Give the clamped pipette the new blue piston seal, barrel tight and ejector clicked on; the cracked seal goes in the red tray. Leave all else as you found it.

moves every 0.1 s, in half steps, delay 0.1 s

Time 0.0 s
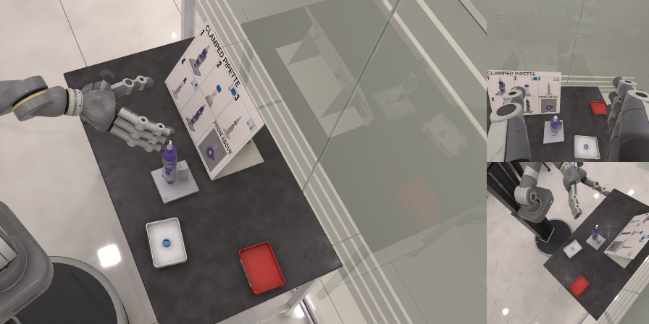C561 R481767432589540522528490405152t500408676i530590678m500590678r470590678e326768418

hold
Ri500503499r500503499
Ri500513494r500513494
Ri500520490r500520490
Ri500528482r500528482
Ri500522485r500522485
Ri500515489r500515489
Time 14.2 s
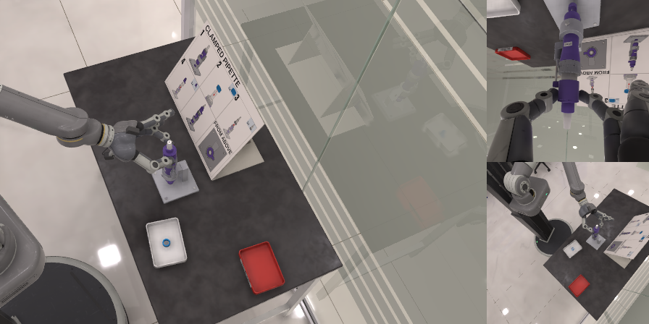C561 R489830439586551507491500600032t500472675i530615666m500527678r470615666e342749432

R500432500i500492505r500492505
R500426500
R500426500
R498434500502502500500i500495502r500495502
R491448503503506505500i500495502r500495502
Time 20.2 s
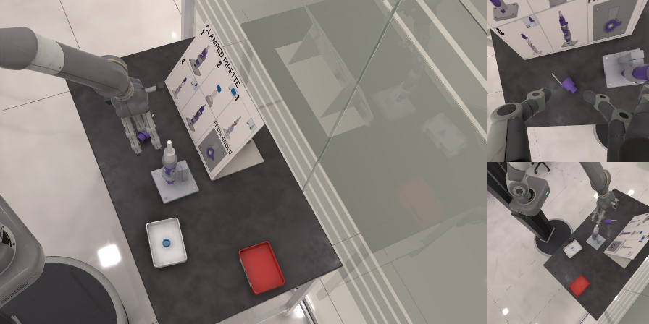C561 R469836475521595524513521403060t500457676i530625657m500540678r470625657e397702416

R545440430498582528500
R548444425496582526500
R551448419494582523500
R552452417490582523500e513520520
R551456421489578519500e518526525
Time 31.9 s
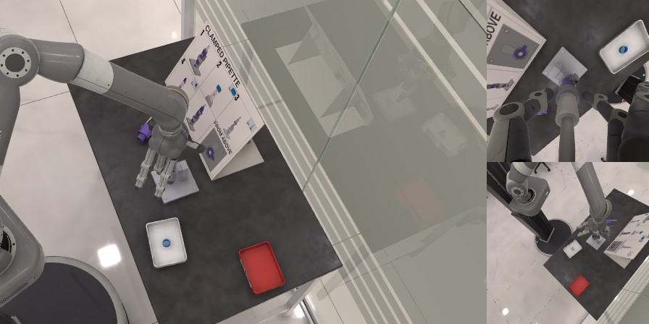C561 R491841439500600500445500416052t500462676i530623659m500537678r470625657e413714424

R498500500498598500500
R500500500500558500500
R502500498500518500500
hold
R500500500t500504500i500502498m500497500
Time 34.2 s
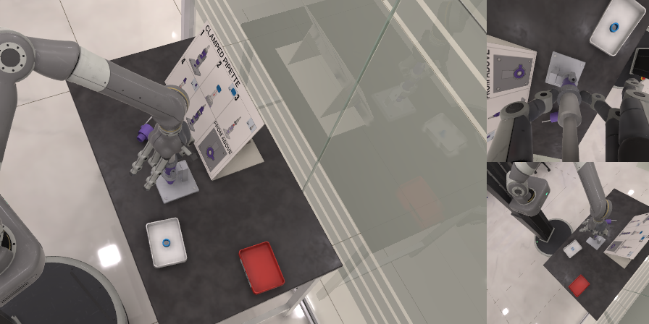C561 R491842439500600500431500428036t500472675i530608670m500531677r470610669e411716426

R499498496502392500500r500496502
R499498494502392500500i500499501r500495503
R499500494500392500500i500498501m500465486r500494503
R499500494498394500500t500526490i500499501r500495503
R499500492498394500500
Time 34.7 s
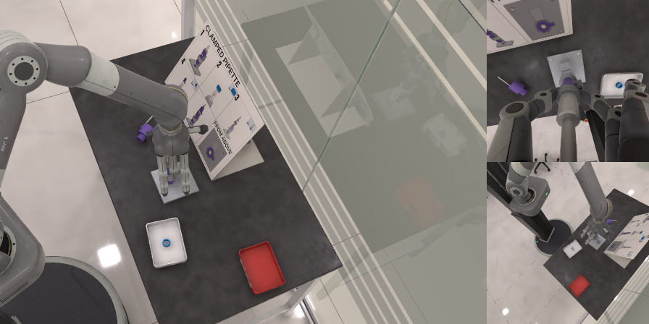C561 R491842440500600500527500404036t500471676i530608671m500530677r470603673e420708415

R502500490500392502500i500503498r500496502
R502500490500392502500r500498501
R504500490500392500500
R504500488500394500500i500503498m500466487r500499500
R506500489498394500500
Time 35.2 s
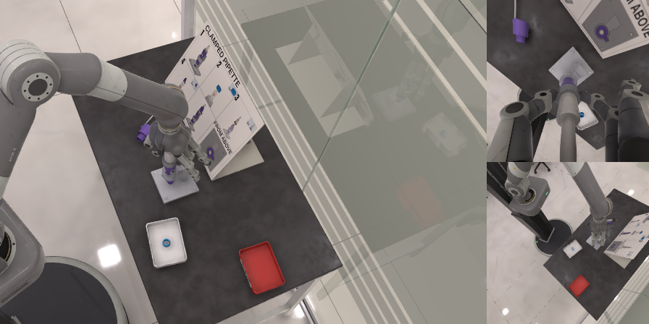C561 R490841440500600500597501475036t500471676i530605673m500530677r470599675e428704406

R508500489498394500500
R510500489500392500500r500497501
R510500489500392500500
R511500492500394498500
R511500494500394498500
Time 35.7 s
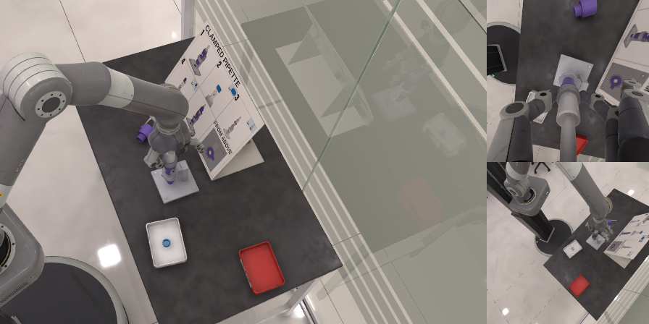C561 R490841440499600500571501571036t500471676i530605672m500530677r470596676e435702397

R513500494500392500500
R513502496500392500500
R512502498500394500500t500527489
R512502498500394500500
R512502500502392500500
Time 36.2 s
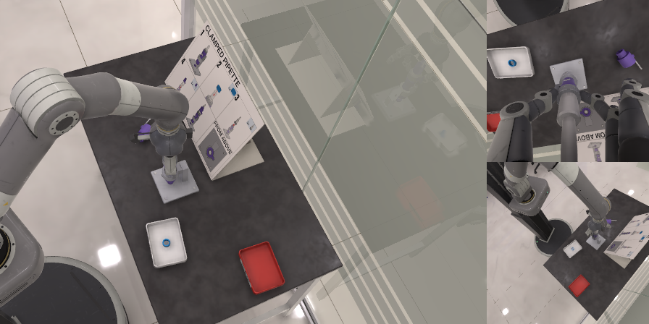C561 R490841439499600499475500597036t500471675i530605672m500530677r470595676e442702389

R510500502502392500500
R510502504500392498500
R508502503500394498500
R506502503500392500500
R503502505500392500500
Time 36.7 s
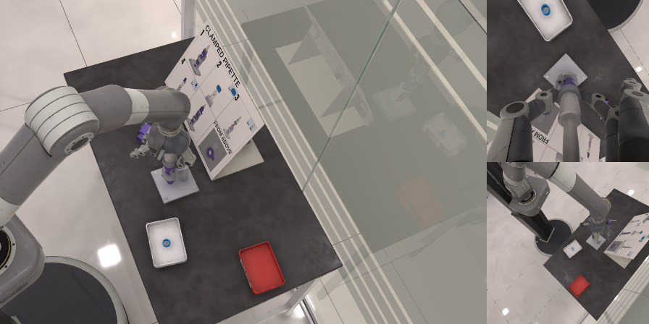C561 R491841438500600500404500528036t500472675i530605672m500531677r470595676e449704381

R501502504502400500500t500519493i500502499m500472490
R500502502502440500500t500507498i500501500m500490498
R500502502500480500500t500499500m500501500
Rt500498500m500502500
Rt500497500m500502500
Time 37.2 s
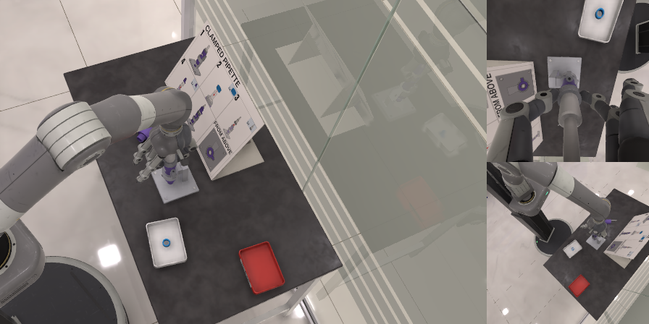C561 R491841439499600500409499460038t500471675i530606672m500533678r470595676e454706376

Rt500496500m500503500
Rt500491500i500509494m500505500r500515492
Ri500515489m500504500r500517491
Ri500512492m500501500r500520488
Rt500498500m500499500r500516489
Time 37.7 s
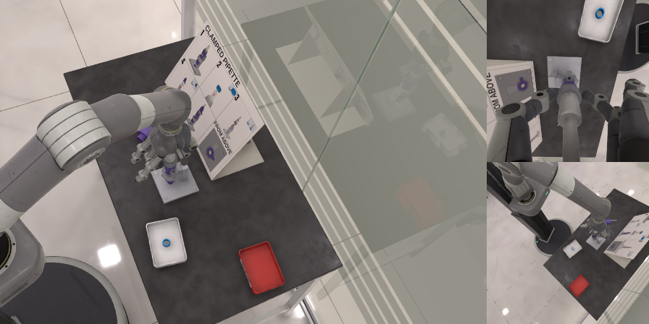C561 R491841439500600500408499460051t500464675i530611668m500538678r470605671e454706377

Ri500506495r500513490
Ri500505496
Rr500505496
Ri500505496
hold
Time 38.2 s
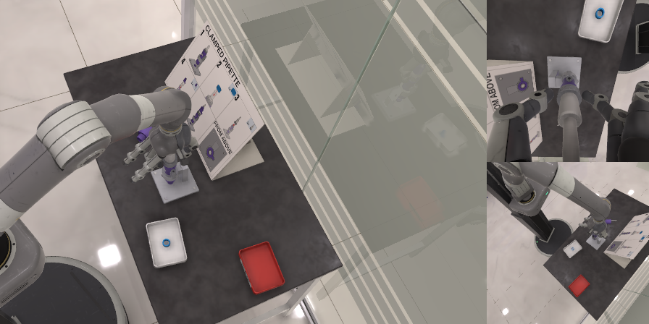C561 R491841439500600500408499460053t500461675i530621660m500537678r470624657e454706377

R500500500500502500500
R500498500500516500500
R500498500500536500500
R500498500500568498500r500502498
R500500500500594500500
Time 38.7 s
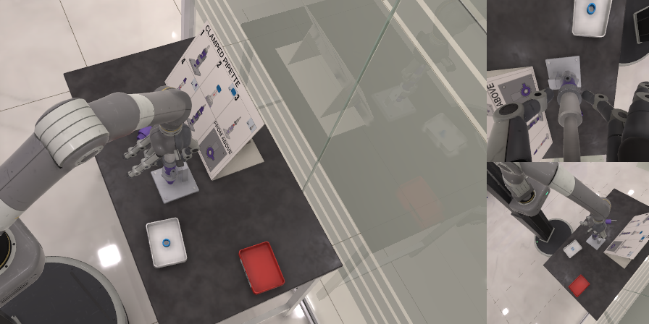C561 R491841439500600500402500480053t500461675i530623659m500537678r470623658e453705377

R498500500500604500500
R500500500500606500500e471490532
R500498500500606500500
R500498500498606500500
R500500498498606500500
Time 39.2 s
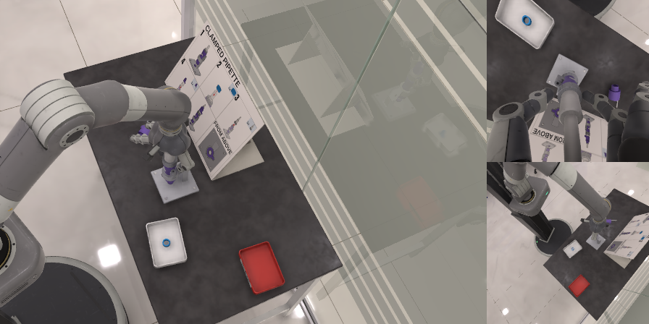C561 R491841439500600500432500573053t500461675i530623659m500537678r470623659e446703385

R500500500500606500500
R498500500500606500500
R500500500500606500500
R500500500500606500500
R500500500498606500500
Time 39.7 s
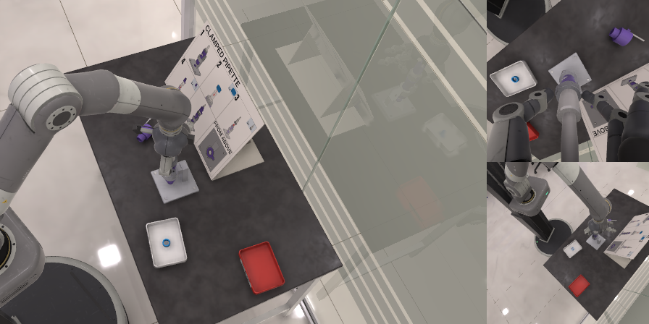C561 R491841439499600500529500596053t500461675i530623659m500537678r470623659e440702392

R500500500498604500500
R500500500500606498500
R498500500500606498500
R498500500500606500500
R500500500500606500500
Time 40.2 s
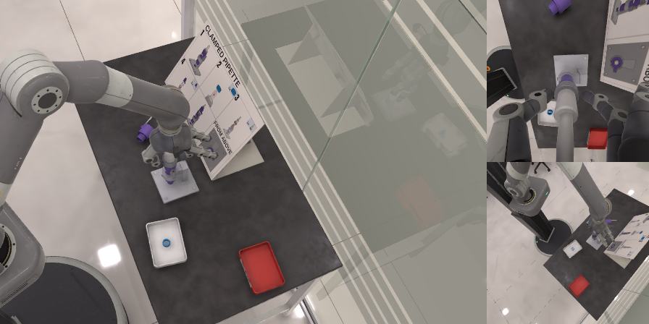C561 R491841439500600500597500524053t500461675i530623659m500537678r470623659e433702400

R500500500500606500500
R500500500500606500500
R500500500498606500500
R500500500498606500500
R500500500500604498500
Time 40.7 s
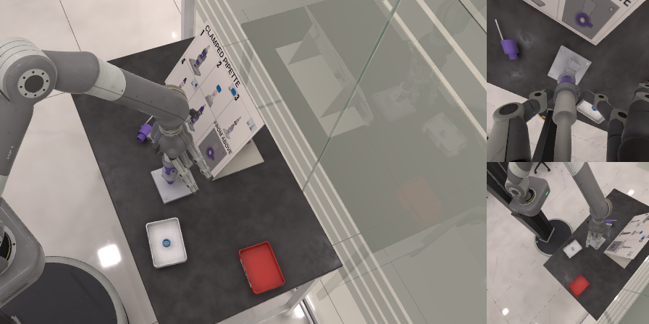C561 R491841439499600500569500428053t500461675i530623659m500537678r470623659e425705409

R500500500500604498500
R500500500500606500500
R500502500500606500500
R500500500498606500500
R500500500498606500500
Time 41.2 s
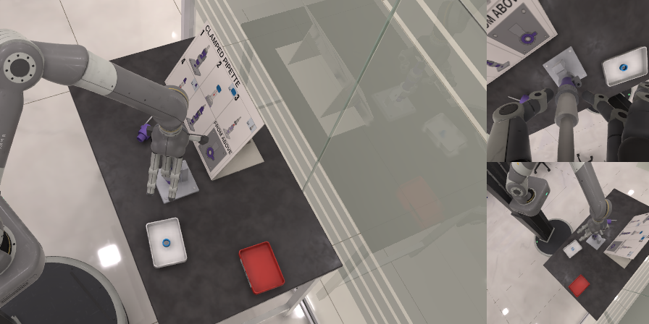C561 R491841439500600500473500404053t500461675i530623659m500537678r470623659e417710419

R500500500500606500500
R500500500500604500500
R500500500498598500500
R500502500498560498500
R500502500500518498500
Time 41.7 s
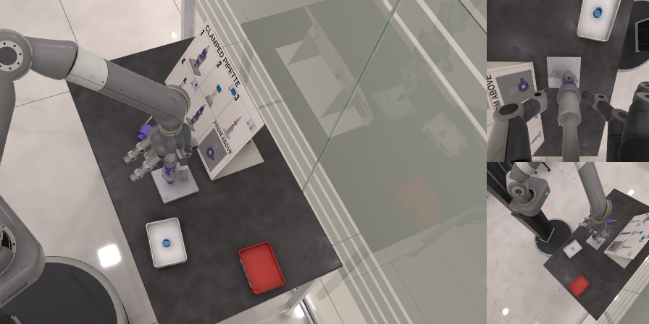C561 R491841439500600500406500467053t500461675i530623659m500537678r470623659e409719429

hold
Rt500503500m500496500r500502498
R500500500t500504500
Rm500496500
Rt500504500m500496500
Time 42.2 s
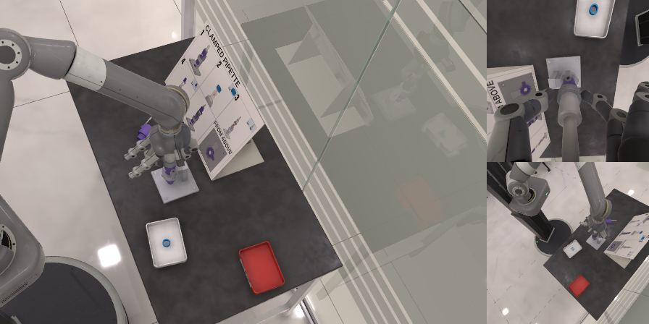C561 R491841439500600500405500470047t500464675i530623659m500534678r470622659e408720430

Rt500504500m500501500
Rm500501500
Rt500504500
Rt500504500
hold
Rt500504500
Rt500507498i500500499m500486497r500501499
Rt500516495i500497502m500472491r500498502
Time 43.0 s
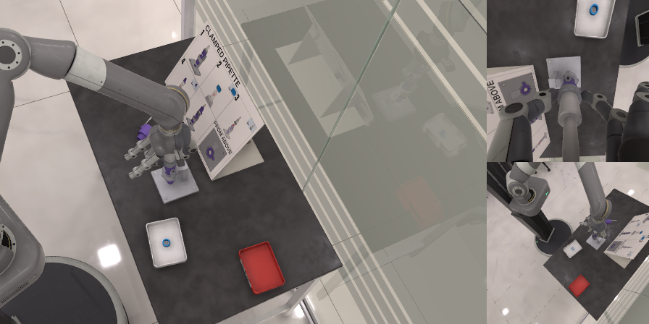C561 R491841439500600500405500470042t500470675i530623659m500535678r470622659e408720430

R500500500500498500500t500524491i500493505m500461485r500494505
R500498500500484500500i500493505m500463485r500492507
R500498500500464500500t500525490i500495504m500462485r500491506
R500498498500434502500i500498501r500493505
R500498498500406502500r500493505
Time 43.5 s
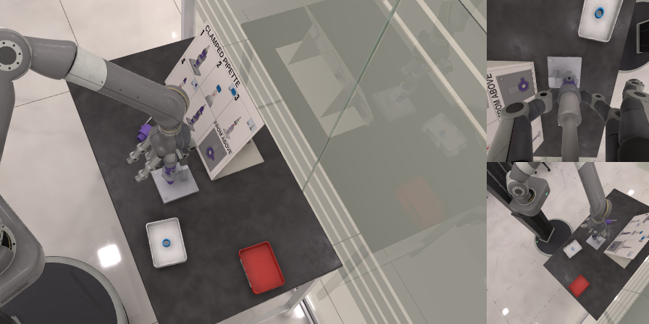C561 R491841439500600500410500457036t500472675i530609670m500531677r470613667e409718429

R500498498500394500500i500499500r500492505
R499498496500392500500i500495503r500495503
R499498496500392500500i500493504r500499500
R501498494500394500500i500493504m500464485r500498501
R501498494500394500500r500496502
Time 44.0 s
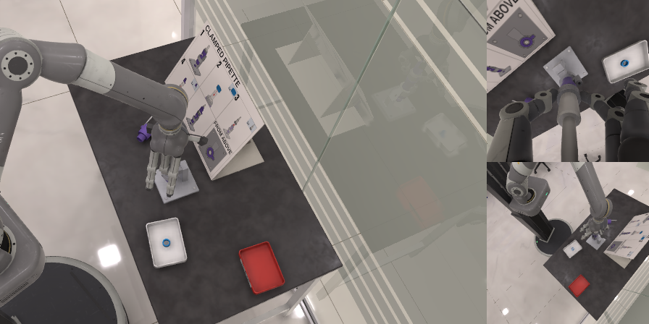C561 R491841440500600500486500401036t500471675i530605672m500530677r470605672e417710419

R501498494498392502500i500496502
R501498492498392502500
R503500492500394500500i500497501r500497501
R504500490500394500500
R506498491500392500500i500497501r500497501
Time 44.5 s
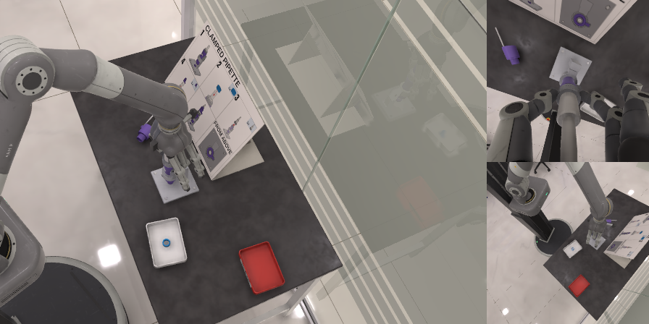C561 R491841440500600500578500438036t500471675i530599675m500530677r470600674e425705409

R506500491500392500500i500497501r500496502
R507500491500394500500
R507500491500394500500
R509500493500392500500
R509500493500392498500
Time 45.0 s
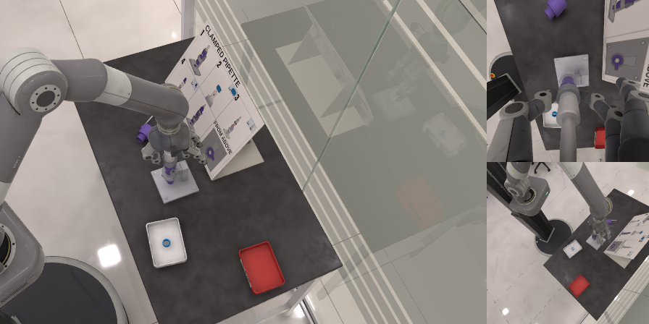C561 R490841440499600500593501536036t500471675i530595676m500530677r470595676e433702400

R509500493500394498500
R511500494500394500500
R511500496500394500500
R511500498500392500500
R511500498500392500500
